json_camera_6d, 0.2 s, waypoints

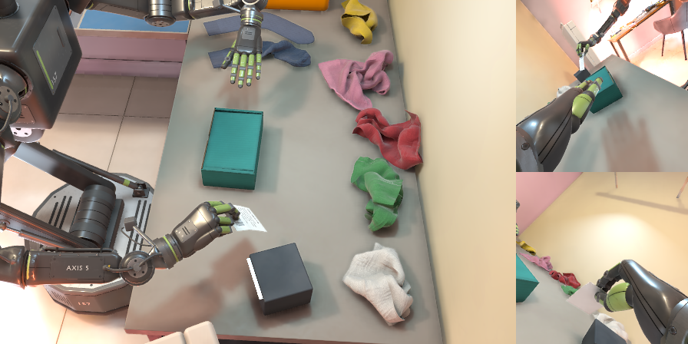R -59 95 1093, 69 -2 73, 47 -75 -46, 0, tips 15 42 124, 23 53 125, 6 53 125, -10 42 56, -22 42 51. L -53 -282 1487, -11 81 58, 7 -58 82, 29, tips 56 -104 74, 27 -143 97, 4 -153 102, -18 -145 97, -40 -123 85. Base. Camera 1853, 0 -61 -79
{"right": {"position": [-0.059, 0.095, 1.093], "rotation": [-0.555, -0.656, 0.511, 0.469, -0.754, -0.459], "gripper": 0.000, "thumb": [0.015, 0.042, 0.124], "index": [0.023, 0.053, 0.125], "middle": [0.006, 0.053, 0.125], "ring": [-0.010, 0.042, 0.056], "little": [-0.022, 0.042, 0.051]}, "left": {"position": [-0.053, -0.282, 1.487], "rotation": [-0.992, -0.129, -0.010, 0.067, -0.575, 0.815], "gripper": 0.029, "thumb": [0.056, -0.104, 0.074], "index": [0.027, -0.143, 0.097], "middle": [0.004, -0.153, 0.102], "ring": [-0.018, -0.145, 0.097], "little": [-0.040, -0.123, 0.085]}, "base": [0.000, 0.000, 0.000]}

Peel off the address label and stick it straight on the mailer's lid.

{"right": {"position": [-0.071, 0.012, 1.133], "rotation": [-0.753, -0.520, 0.403, 0.390, -0.846, -0.364], "gripper": 0.000, "thumb": [0.016, 0.051, 0.120], "index": [0.022, 0.049, 0.123], "middle": [0.005, 0.048, 0.122], "ring": [-0.010, 0.041, 0.057], "little": [-0.022, 0.042, 0.051]}, "left": {"position": [-0.053, -0.282, 1.487], "rotation": [-0.992, -0.127, -0.012, 0.064, -0.574, 0.816], "gripper": 0.030, "thumb": [0.056, -0.104, 0.075], "index": [0.026, -0.143, 0.097], "middle": [0.004, -0.153, 0.101], "ring": [-0.018, -0.145, 0.097], "little": [-0.040, -0.122, 0.085]}, "base": [0.000, 0.000, 0.000]}
